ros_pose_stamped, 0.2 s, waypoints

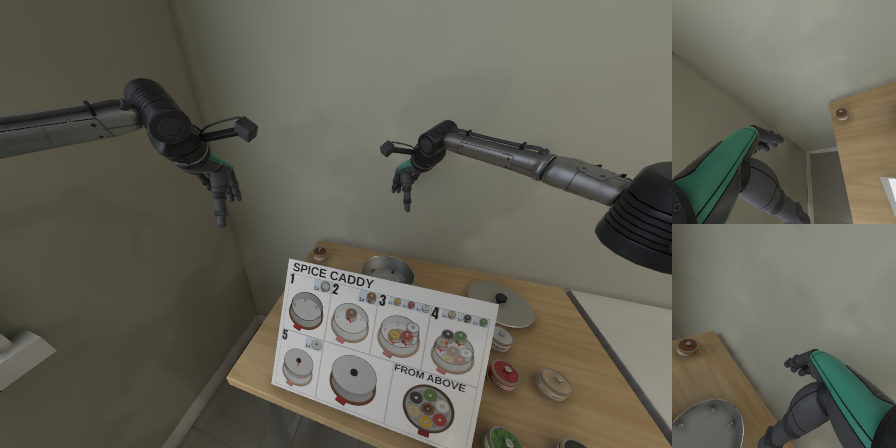R 672 -296 1177, 4 -1 -100, 100 -9 4, 96, tips 15 -12 123, 21 106 124, 4 106 125, -13 107 122, -28 104 102. L 555 150 1237, 0 0 -100, -100 0 0, 96, tips 15 12 123, 21 -106 124, 4 -106 125, -13 -107 122, -28 -104 102. Base. Camera 99 -14 1461, 84 -13 -53, -15 -99 0
right_pose: {position: {x: 0.6724, y: -0.2960, z: 1.1768}, orientation: {x: 0.738, y: 0.675, z: 0.011, w: 0.016}}
right_gripper: {position: 0.0960}
right_thumb: {thumb_x: 0.0151, thumb_y: -0.0121, thumb_z: 0.1231}
right_index: {index_x: 0.0211, index_y: 0.1057, index_z: 0.1242}
right_middle: {middle_x: 0.0040, middle_y: 0.1064, middle_z: 0.1253}
right_ring: {ring_x: -0.0125, ring_y: 0.1067, ring_z: 0.1216}
right_little: {little_x: -0.0282, little_y: 0.1044, little_z: 0.1022}
left_pose: {position: {x: 0.5549, y: 0.1495, z: 1.2368}, orientation: {x: 0.707, y: -0.707, z: -0.001, w: 0.001}}
left_gripper: {position: 0.0960}
left_thumb: {thumb_x: 0.0151, thumb_y: 0.0120, thumb_z: 0.1231}
left_index: {index_x: 0.0211, index_y: -0.1057, index_z: 0.1242}
left_middle: {middle_x: 0.0040, middle_y: -0.1062, middle_z: 0.1253}
left_ring: {ring_x: -0.0125, ring_y: -0.1069, ring_z: 0.1215}
left_little: {little_x: -0.0281, little_y: -0.1044, little_z: 0.1022}
base: {forward: 0.0000, left: 0.0000, turn_left: 0.000}

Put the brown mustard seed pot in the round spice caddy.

right_pose: {position: {x: 0.6713, y: -0.2953, z: 1.1777}, orientation: {x: 0.738, y: 0.675, z: 0.012, w: 0.017}}
right_thumb: {thumb_x: 0.0149, thumb_y: -0.0120, thumb_z: 0.1231}
right_ring: {ring_x: -0.0126, ring_y: 0.1067, ring_z: 0.1216}
right_little: {little_x: -0.0282, little_y: 0.1043, little_z: 0.1022}
left_pose: {position: {x: 0.5538, y: 0.1502, z: 1.2373}, orientation: {x: 0.707, y: -0.707, z: 0.000, w: 0.000}}
base: {forward: 0.0193, left: 0.0097, turn_left: 0.112}
